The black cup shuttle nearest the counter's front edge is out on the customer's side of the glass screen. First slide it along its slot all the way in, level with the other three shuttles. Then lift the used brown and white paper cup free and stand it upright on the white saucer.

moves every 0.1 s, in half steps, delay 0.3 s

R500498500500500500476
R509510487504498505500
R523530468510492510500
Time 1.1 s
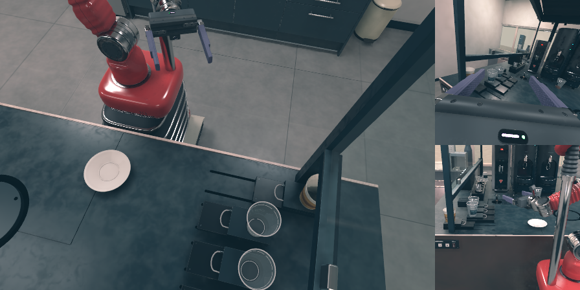C561 R483619378528507404404495472128

R538550448517486517500
R549562436522482521500
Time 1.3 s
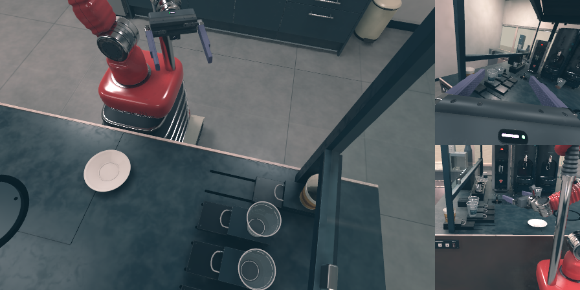C561 R485621376529509405405494470128

R556570430524478522500
R557572428525476520500
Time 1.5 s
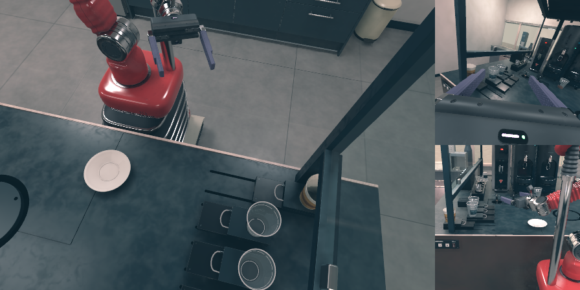C561 R489626370533517407407489465112

R556572430526474519500
R554568433526472519500
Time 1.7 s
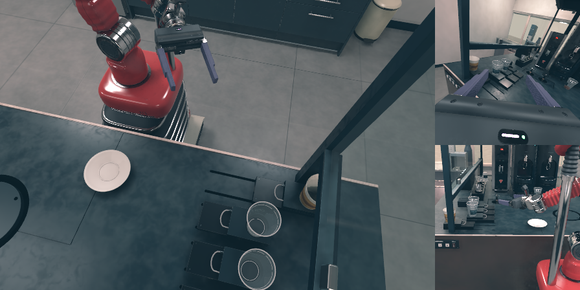C561 R495634362538527412411486457104

R553566434523470516500
R553564437522468514500
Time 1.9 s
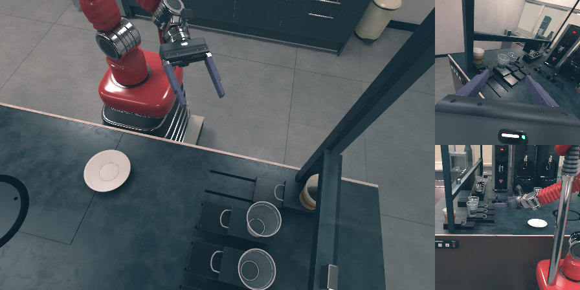C561 R501641355544538418416484448104

R552564439523468512500
R551558440522466511500
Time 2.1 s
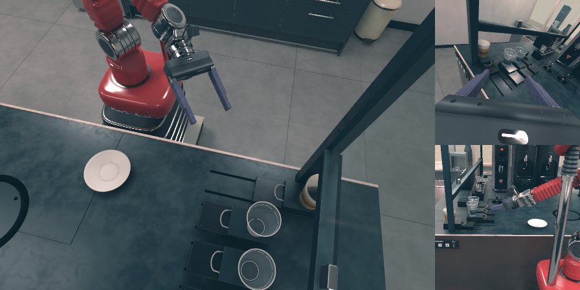C561 R506648348549547427423484438104

R548554444519464509500
R549552446518464506500
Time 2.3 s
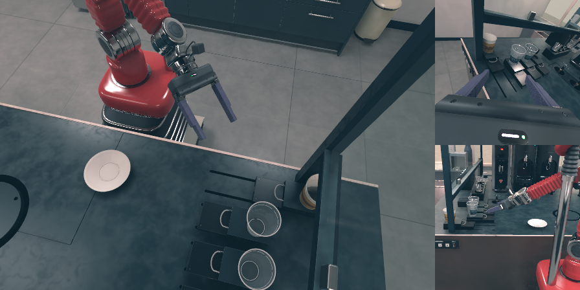C561 R511655342555555437432486428104

R548548448515464503500
R546548450513462502500
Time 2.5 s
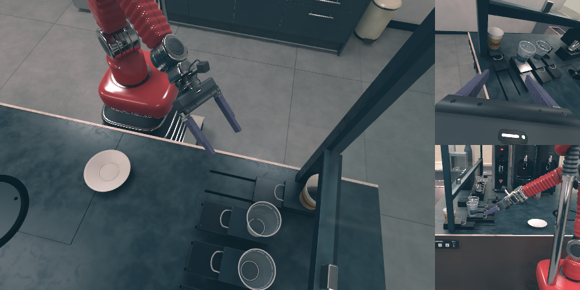C561 R516661336561560448442489419104

R541544453512462501500
R537542455510464500500
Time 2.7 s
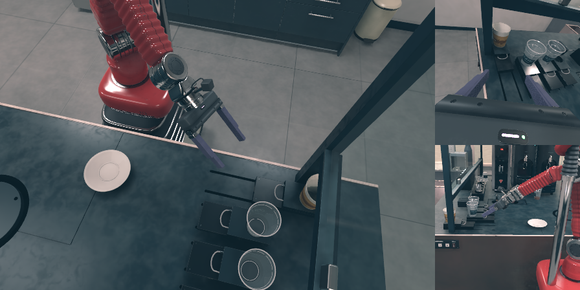C561 R521667331566564460453493412104

R531534464507470497500
R524526473505478496500
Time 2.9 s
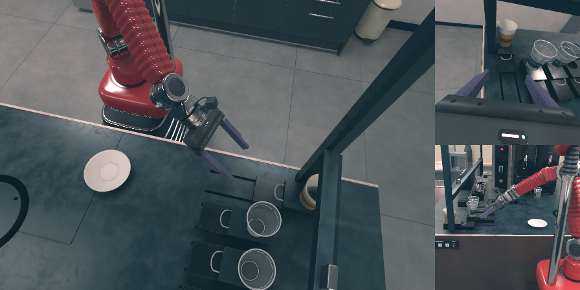C561 R525671327569566469463496407104

R513512485502486497500
R506504495
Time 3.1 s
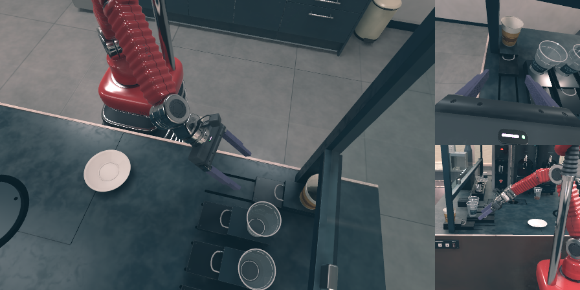C561 R528676322573566481476499403104

hold
hold
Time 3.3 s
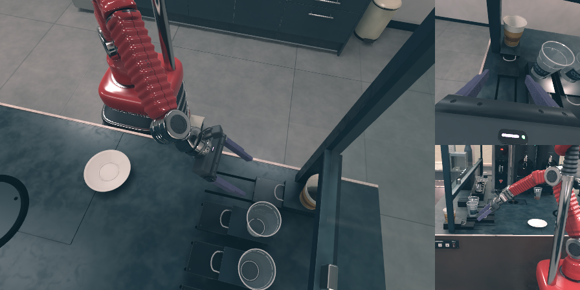C561 R530677321574566485480500402104

hold
hold
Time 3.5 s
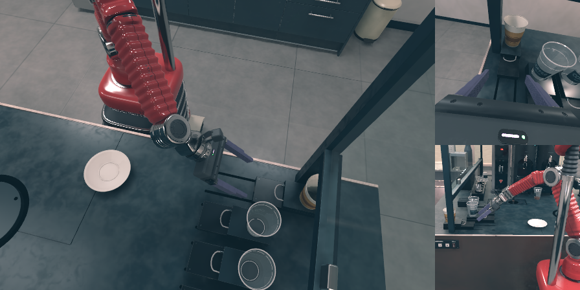C561 R530677321574566485480500402104

hold
R500496500
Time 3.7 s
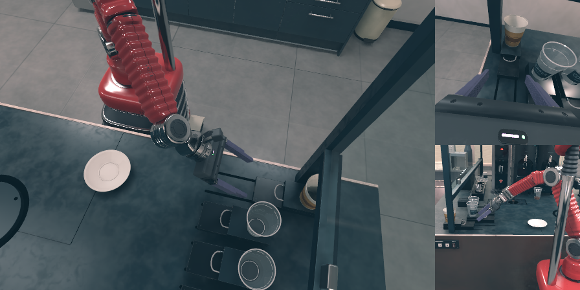C561 R530677321574565485480500402104

R500494500
hold
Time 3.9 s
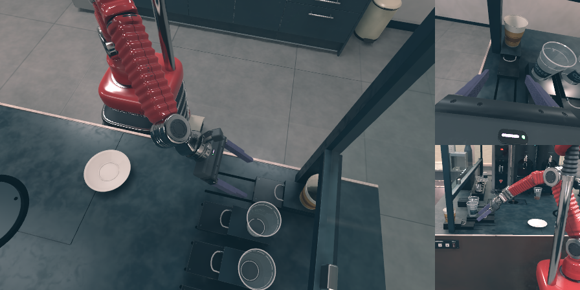C561 R530677321574565485480500402104

hold
R503502500
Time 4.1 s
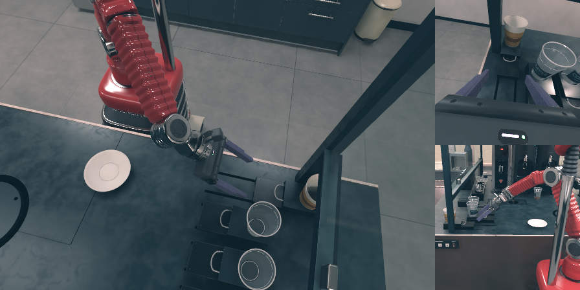C561 R530677321574565485480500402104

R517516493
R534534487
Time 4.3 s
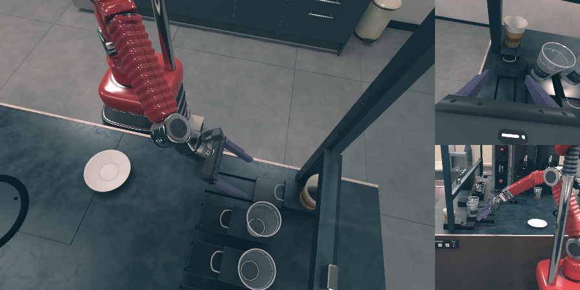C561 R530676321574565485480500402104

R546548484
R552552483
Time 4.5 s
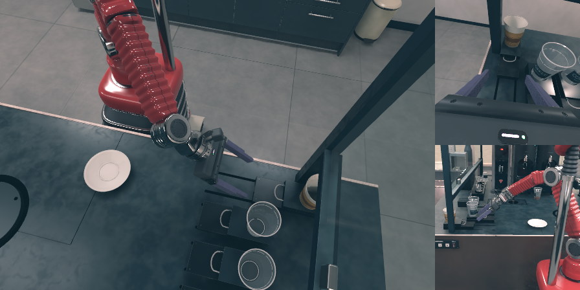C561 R531678321574565485479500402104

R551550485
R545542488
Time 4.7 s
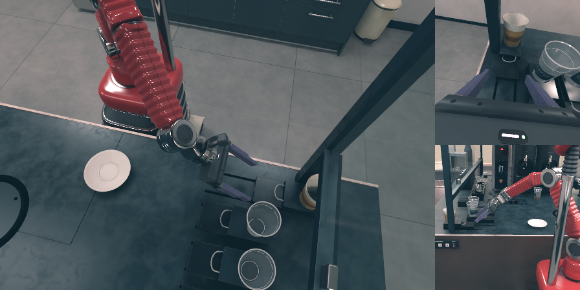C561 R537684318574566485480500402104

R536532491
R526524494
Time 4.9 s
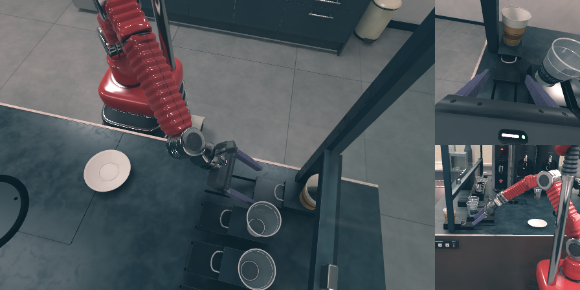C561 R542690317574566485480500402104

R517512497
hold
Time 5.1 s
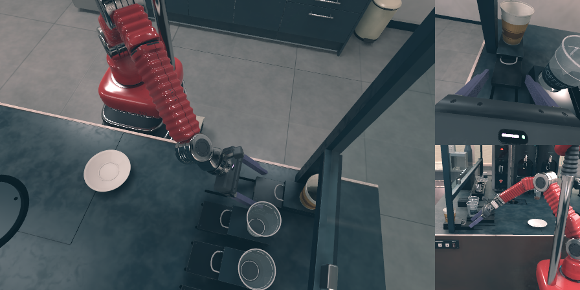C561 R546693316574566485480500402104

hold
R500498500500500500470
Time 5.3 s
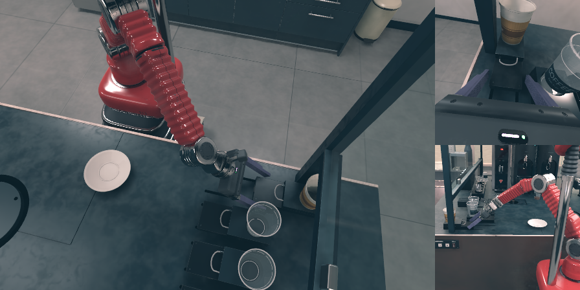C561 R547694316574566485480500402104

R500498500
hold
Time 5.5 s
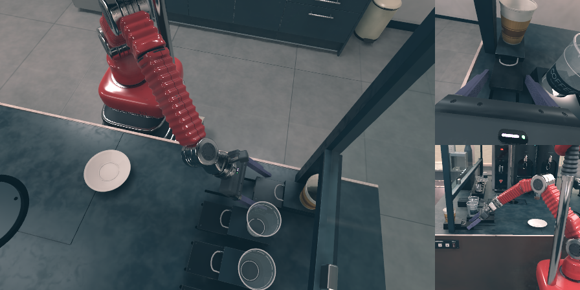C561 R547694316574565485480500402104

hold
hold
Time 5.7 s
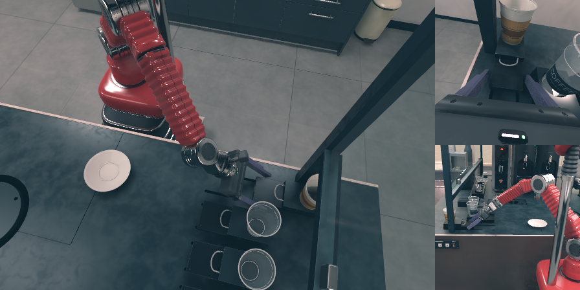C561 R547695316574566485480500402104

hold
hold
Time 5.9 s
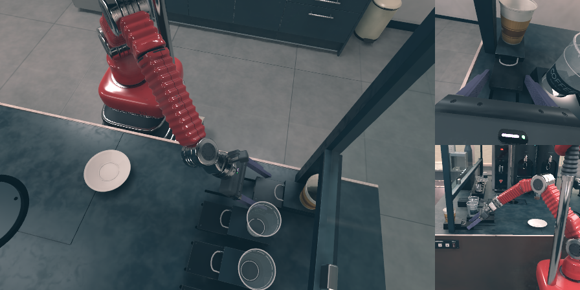C561 R547694316574566485480500402088

hold
hold
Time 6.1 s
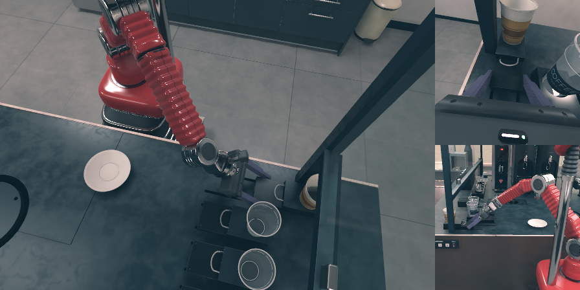C561 R547694316574566485480500402086

hold
R478496504
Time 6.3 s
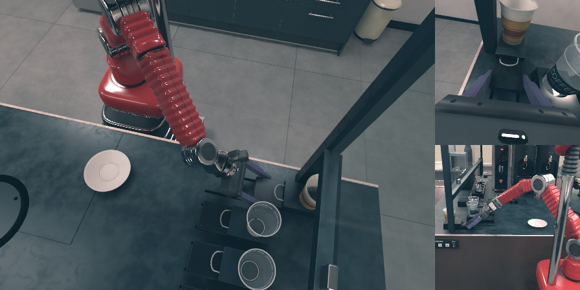C561 R547694316574566485480500402086

R457496508
R433496513
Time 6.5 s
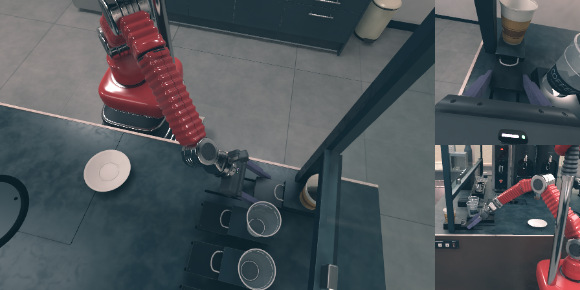C561 R547694316574565485479500402086

R421496517
R413496518
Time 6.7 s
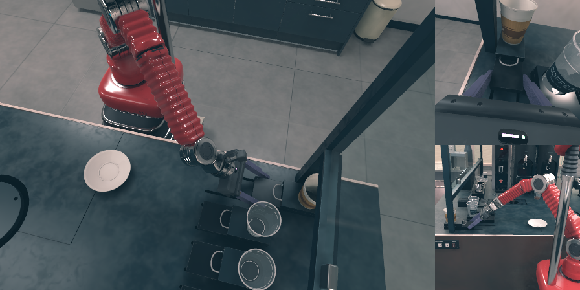C561 R543694317574565484479500402086

R413496518
R415496518
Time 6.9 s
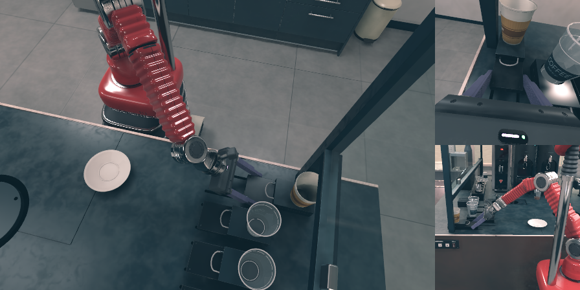C561 R534694319574565484479500402086

R424496516
R438496514
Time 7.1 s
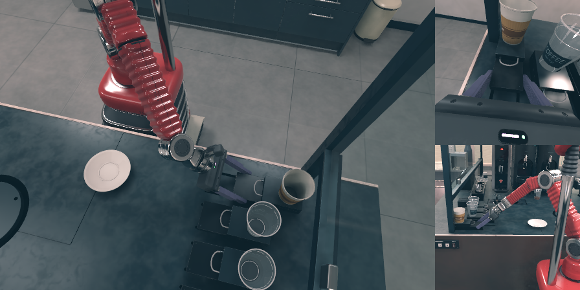C561 R525694321574565484479500402086

R453496510
R467496508
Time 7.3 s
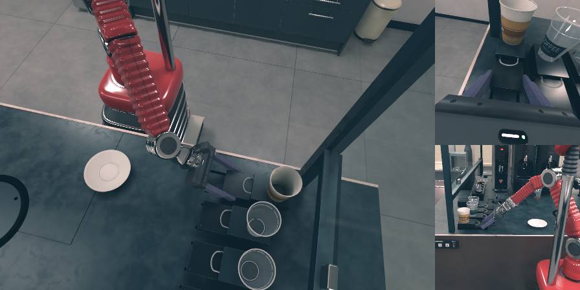C561 R518694322574565484479500402086

R474496506
hold
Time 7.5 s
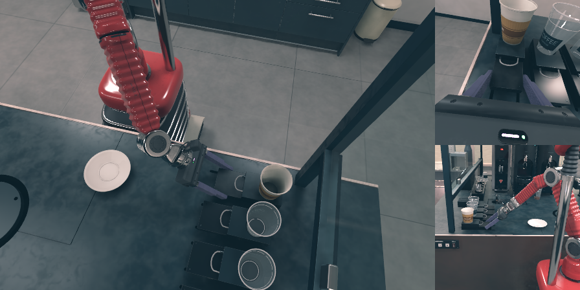C561 R514694323574565484479500402086

hold
R497496500
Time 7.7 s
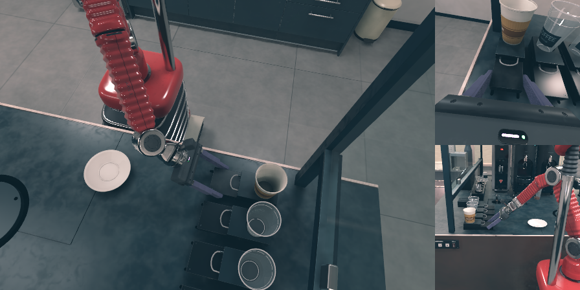C561 R511694324574565484479500402086

hold
R497496500500500503516
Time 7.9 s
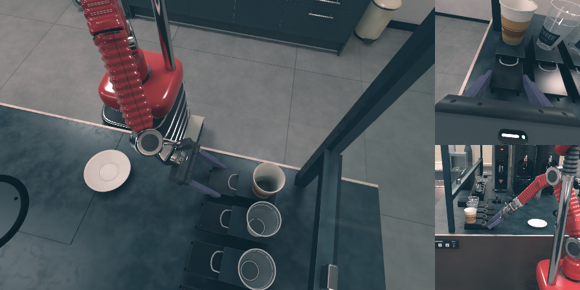C561 R511694324574565484479500402086

hold
hold
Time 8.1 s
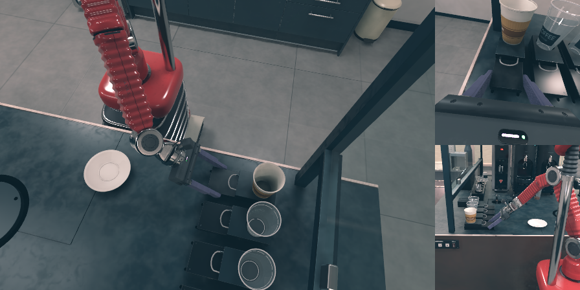C561 R511694324574565484479500402086

hold
hold
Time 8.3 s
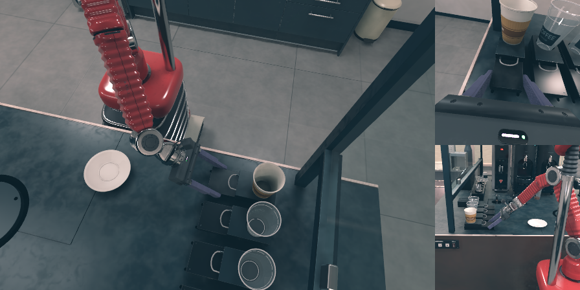C561 R511694324574565484479500402091

hold
R502496501
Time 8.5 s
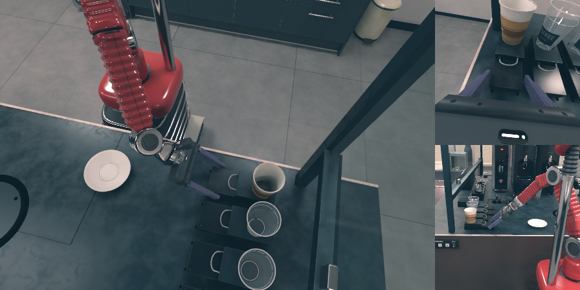C561 R511694324574566484479500402102

R506478499
R513454499
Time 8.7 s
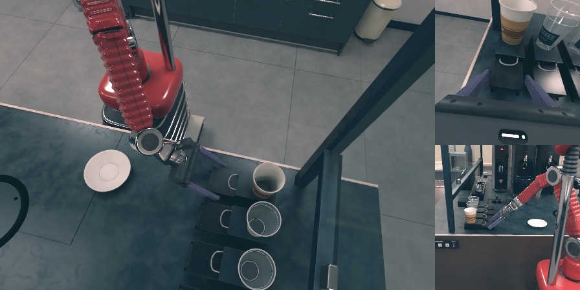C561 R511694324573566484479500402102

R531434498502506501500
R551426495502514504500
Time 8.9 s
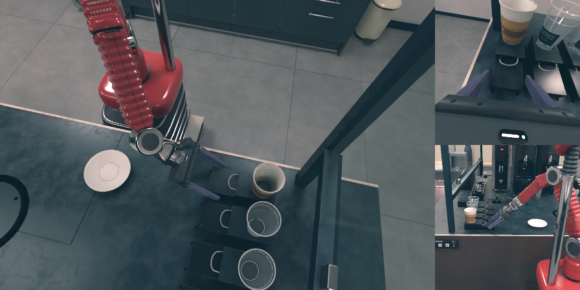C561 R511693324573566484479500402102

R572442493501522508500
R582462493503528510500
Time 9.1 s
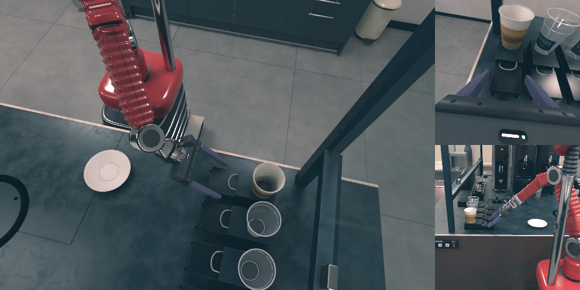C561 R515684323573567483476501403102

R581480490501528508500
R572486486501522506500
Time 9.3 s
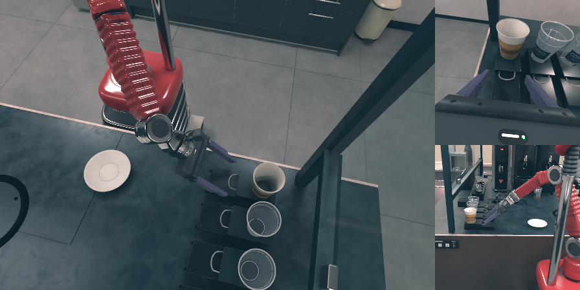C561 R521680323570568479471500404102

R562496483500512503500
R554500480502506501500
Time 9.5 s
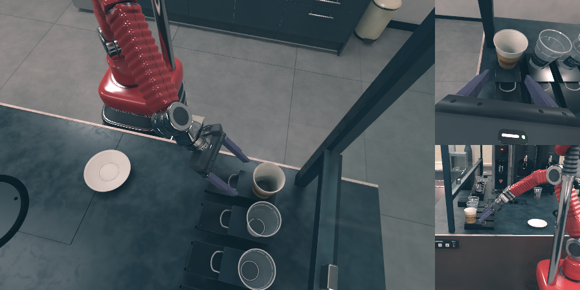C561 R531678321564571471459500409102

R549506476
R549506476500502500488
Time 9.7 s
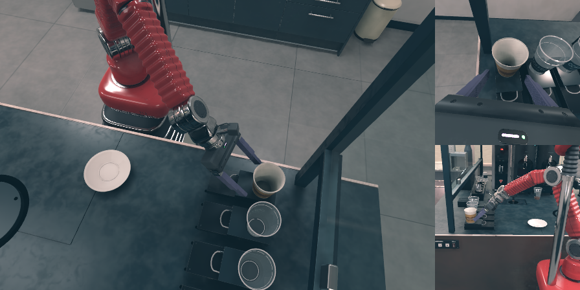C561 R537678320562572470456500410102

R542506479
R535504483498500499500
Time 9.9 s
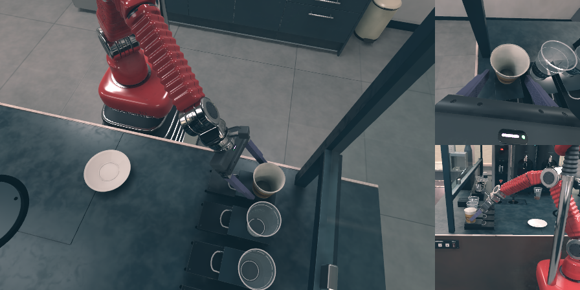C561 R541678318562573470456500410102

R519502491
R507498497
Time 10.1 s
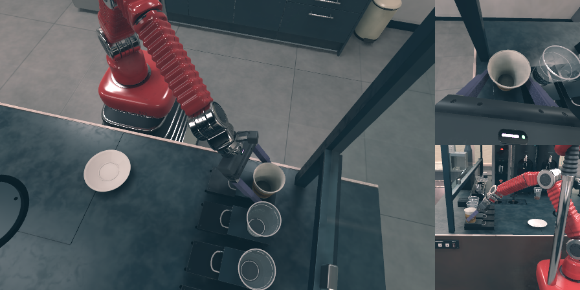C561 R547679315561573469455500411102

hold
hold
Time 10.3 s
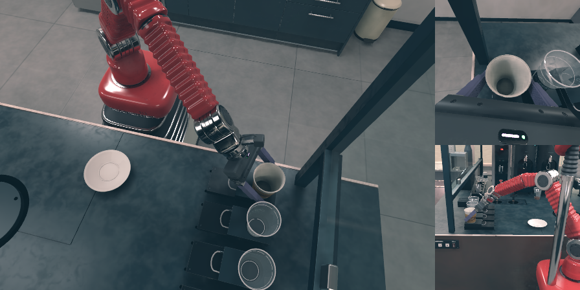C561 R548680314562572469455500411090

hold
hold
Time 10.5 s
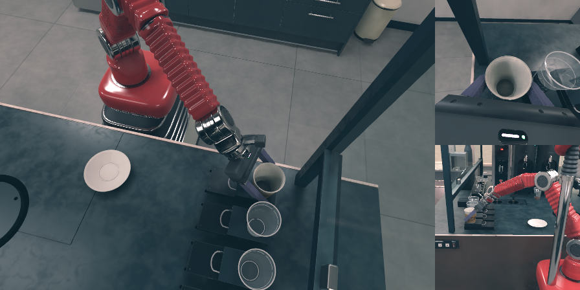C561 R548679314562572469455500411090

R500498500500500500497
hold
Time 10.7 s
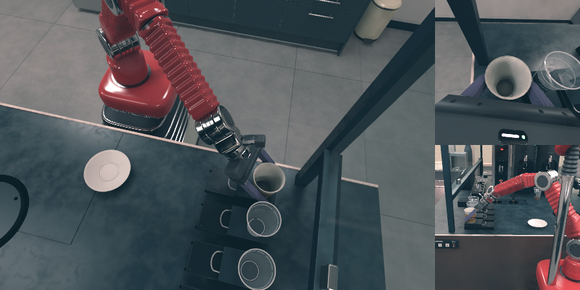C561 R548679314562572469455500411090

hold
hold
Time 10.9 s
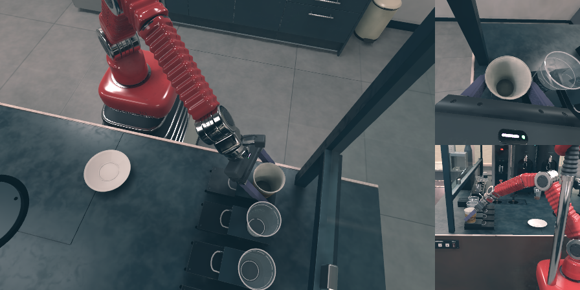C561 R548679314562572469455500411090

hold
R499498502500500500497
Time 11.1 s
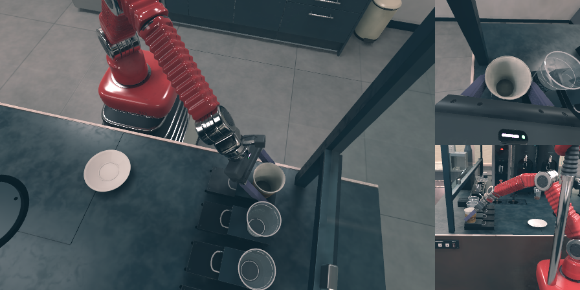C561 R548679314562572469455500411088

hold
R500498500500500500497
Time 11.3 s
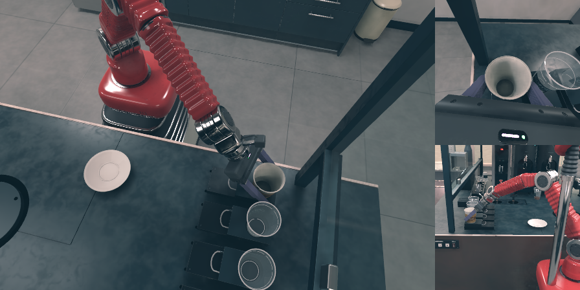C561 R548679314562572469455500411084

hold
R502498501
